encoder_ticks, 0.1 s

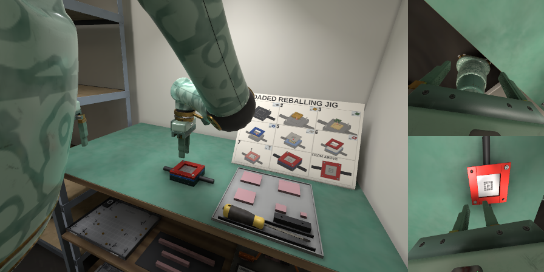R joints 30 32 -31 80 76 -111 168, 462 -315 893, 0 0 -100, -93 37 0, 30. L joints 47 14 -64 92 89 -123 106, 409 45 952, 0 0 -100, 0 -100 0, 110. Torso joints 465. Base. Camera -174 -303 1190, 93 -12 -35, -11 -99 5
2388,2413,1699,2961,2915,782,3957,30,2580,2209,1315,3090,3055,644,3256,110,465,0,0,2048

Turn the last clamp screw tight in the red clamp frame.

2389,2451,1698,3048,2993,703,3956,30,2580,2209,1315,3090,3055,644,3256,110,465,0,0,2048
